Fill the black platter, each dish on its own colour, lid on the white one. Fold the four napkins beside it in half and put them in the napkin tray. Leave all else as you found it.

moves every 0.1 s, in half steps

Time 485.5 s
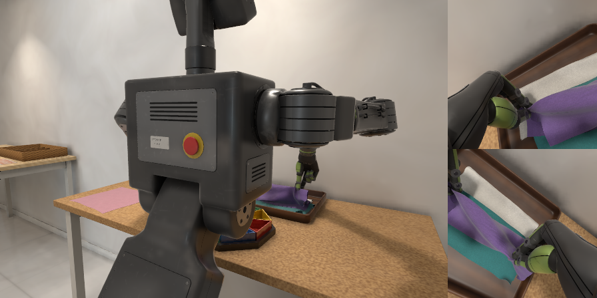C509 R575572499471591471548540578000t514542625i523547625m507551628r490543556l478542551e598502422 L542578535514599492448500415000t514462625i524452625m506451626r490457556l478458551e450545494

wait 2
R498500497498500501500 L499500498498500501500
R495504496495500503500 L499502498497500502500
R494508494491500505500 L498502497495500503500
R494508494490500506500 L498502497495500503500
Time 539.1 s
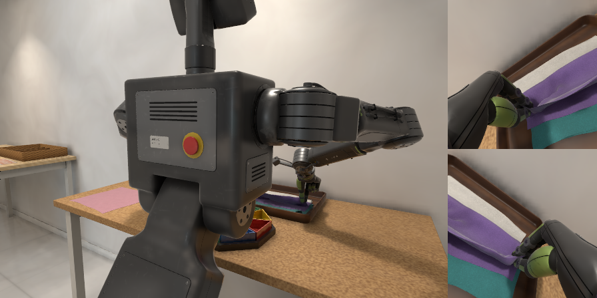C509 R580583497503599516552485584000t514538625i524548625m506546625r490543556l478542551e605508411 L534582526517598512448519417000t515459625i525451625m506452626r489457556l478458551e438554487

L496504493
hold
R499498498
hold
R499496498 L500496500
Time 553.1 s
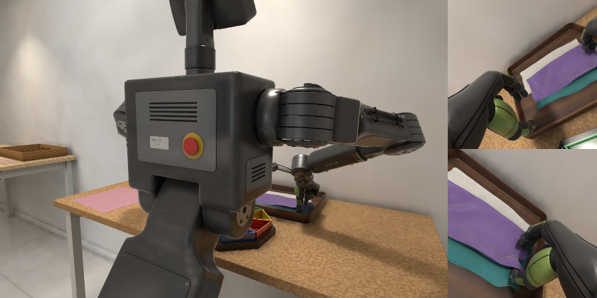C509 R577587493502599516552485584043t514518625i524576626m506575626r490540566l479539560e606512409 L519562504510599506447510416043t515482625i524424625m506424625r490460566l478460559e432549490

R513498506502502499500
R513498506
R510498505
R510498505
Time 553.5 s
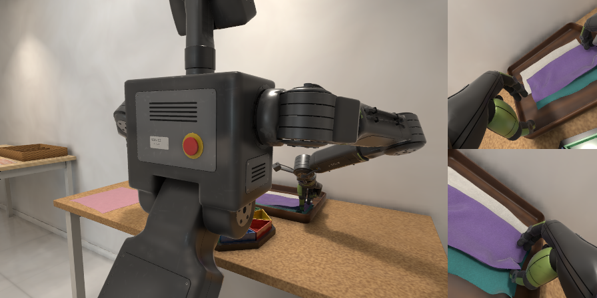C509 R580588495503599517552484584043t514518625i524576626m506575626r490540566l479539560e606512409 L519562504510599506447510416043t515482625i524424625m506424625r490460566l478460559e432549490

R508498505
R506498501
hold
hold
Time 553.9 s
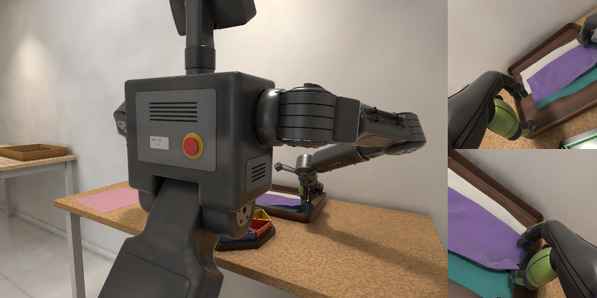C509 R582588496503599517552484584043t514518625i524576626m506575626r490540566l479539560e606511409 L519562504510599506447510416043t515482625i524424625m506424625r490460566l478460559e432549490

hold
R495496491
R491490485
R488482481
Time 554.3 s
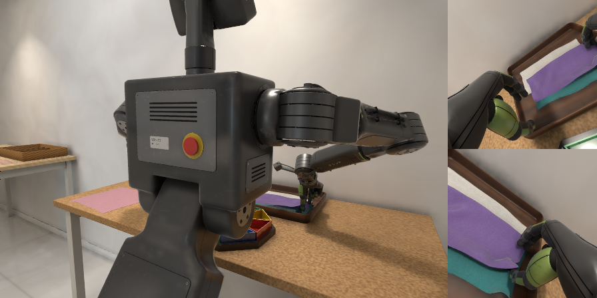C509 R581586494503599517552484584043t514518625i524576626m506575626r490540566l479539560e606511408 L519562504510599506447510416043t515482625i524424625m506424625r490460566l478460559e432549490

R487476480
R488468481
R492462484e506472494
R491462485
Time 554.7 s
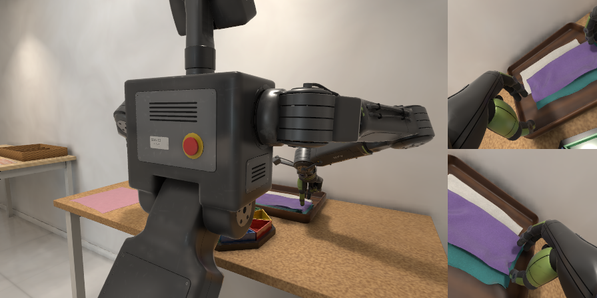C509 R579580490503598517552484584043t514518625i524576626m506575626r490540566l479539560e608507406 L519562504510599506447510416043t515482625i524424625m506424625r490460566l478460559e432549490

R488464481
R486466478498500501500
R484470474497500502500
R481470474496500500500
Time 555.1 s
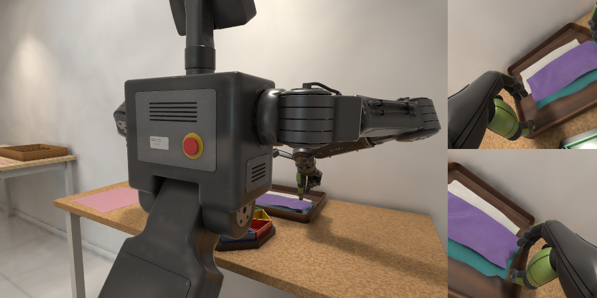C509 R575573486502599516553486584043t514518625i524576626m506575626r490540566l479539560e609503404 L519562504510599506447510416043t515482625i524424625m506424625r490460566l478460559e432549490

R480472472496500500500
R481472474497500502500
R481472474497500502500
R480472472496500500500
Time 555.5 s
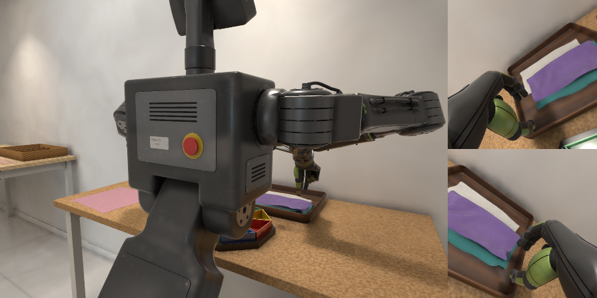C509 R571567480501599513553488584043t514518625i524576626m506575626r490540566l479539560e610499402 L519562504510599506447510416043t515482625i524424625m506424625r490460566l478460559e432549490

R481472474496498500500
R484476474
R486478478498500501500
R489482483
